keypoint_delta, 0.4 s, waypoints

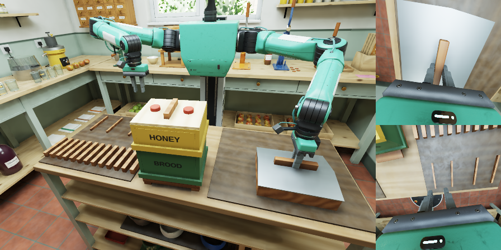R -251 325 875, 0 100 0, -98 0 21, 28. L 370 483 504, 0 100 0, 27 0 96, 20. Camera 587, -2 52 85, 100 4 0

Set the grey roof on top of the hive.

R500499501500501500500501500 L478394504494500481505500519
